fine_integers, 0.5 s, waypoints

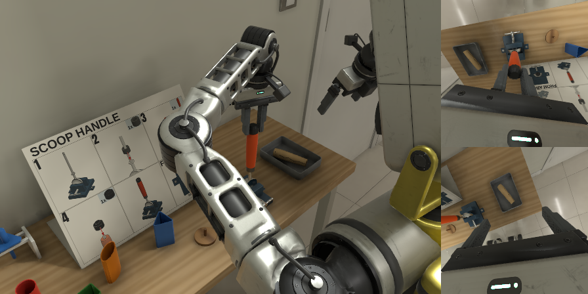R 429 -269 253, 40 -1 -91, -2 -100 1, 110. L 471 -25 243, 0 0 -100, 22 98 0, 26. Base. Camera -121 462 769, 66 -44 -61, -55 -83 0
42858,-26897,25307,30645,-256,6462,11000,47133,-2460,24314,-3462,-31218,-15,2614,0,0,0

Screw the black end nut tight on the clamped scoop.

42868,-26866,25312,30641,-254,6459,11000,47140,-2451,24302,-14142,-28053,-19,1513,-1,1,0
